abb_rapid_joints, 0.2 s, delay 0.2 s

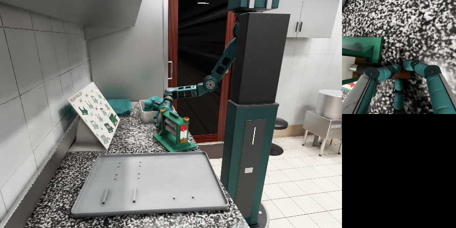R joints -70 21 59 71 -87 63, 56 471 872, -43 36 -83, 87 -6 -49, 21, tips 0 -5 151, 15 9 153, -29 17 155. Torso joints 777. Base. Camera -1096 597 1358, 93 -15 -33, -16 -99 1
MoveAbsJ [-70.2,21.2,59.3,71.4,-87.4,63.3], vmax, fine, tool0;
g_MoveTo 20.6;
Set_thumb [0.0,-5.0,151.0];
Set_index [15.4,8.9,152.7];
Set_middle [-28.6,16.5,154.5];
Set_torso [776.8];
Set_base [0.0,0.0,0.0];

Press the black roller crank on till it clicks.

MoveAbsJ [-70.3,21.1,59.2,71.5,-87.1,63.1], vmax, fine, tool0;
g_MoveTo 31.1;
Set_thumb [0.0,-24.2,150.5];
Set_index [15.4,9.2,152.7];
Set_middle [-29.2,16.5,154.1];
Set_base [-0.1,0.0,0.0];
